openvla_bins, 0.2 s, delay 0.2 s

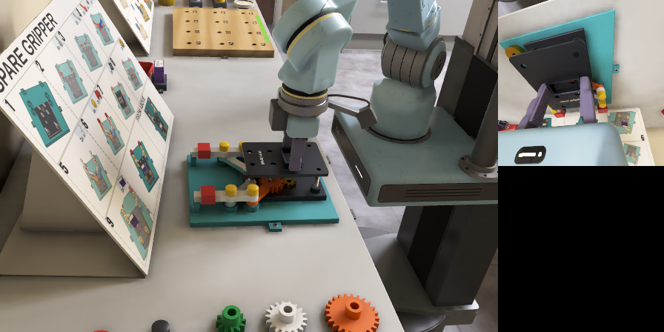R 68 -8 766, -7 83 55, 12 55 -82, 46. Camera 1337, 7 -83 -55

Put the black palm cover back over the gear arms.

128 131 130 128 127 127 134
